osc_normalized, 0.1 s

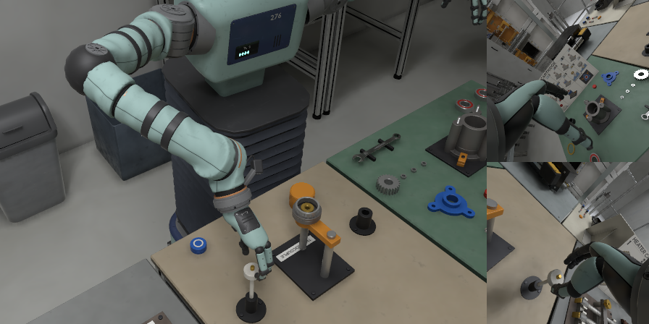R 610 -336 151, -1 0 -100, 100 -1 -1, 43, tips 13 12 105, 17 67 105, 3 67 105. L 372 389 351, 0 0 -100, -100 0 0, 81, tips 13 10 103, 18 -89 104, 3 -90 105. Base. Camera 1123 -684 925, -64 40 -66, 53 85 1

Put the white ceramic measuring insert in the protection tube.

[0.000, -0.001, -0.037, 0.000, 0.000, 0.000, 0.19, 0.000, 0.000, 0.000, 0.000, 0.000, 0.000, 0.000, 0.012, 0.000, 0.000, 0.000, 0.000, 0.000, 0.000, 0.000, -1.00, 0.000, 0.000, 0.000, 0.000, 0.000, 0.000, 0.000, 0.000, 0.000, 0.000, 0.000, 0.000]
